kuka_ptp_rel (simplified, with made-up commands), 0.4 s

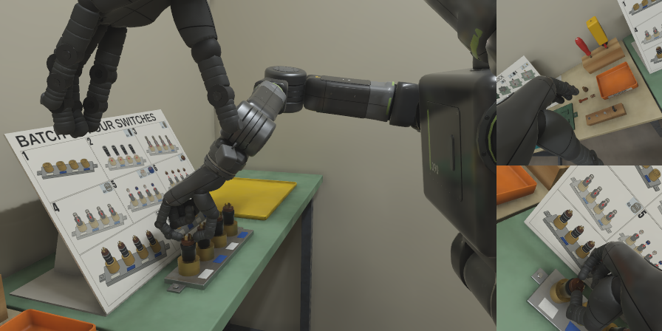R joints 105 11 -101 98 59 -78 92, 518 48 63, 1 0 -100, 100 1 1, 9, tips 18 30 107, 18 62 108, 7 45 63, -10 43 56, -22 42 51. L joints 108 71 -55 107 85 -102 33, 439 370 311, 0 0 -100, -100 0 0, 96, tips 15 12 123, 21 -106 124, 4 -106 125, -13 -107 122, -28 -104 102. Torso joints 213. Base. Camera 324 672 343, 13 -97 -22, -99 -13 -2

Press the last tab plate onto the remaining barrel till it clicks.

R: PTP_REL {A1 -0.84, A2 -0.18, A3 -0.46, A4 -0.29, A5 -0.88, A6 0.40, A7 0.31}
R: GRIP(0.0)
L: PTP_REL {A1 -0.03, A2 -0.08, A3 -0.04, A4 -0.18, A5 -0.07, A6 0.04, A7 -0.11}
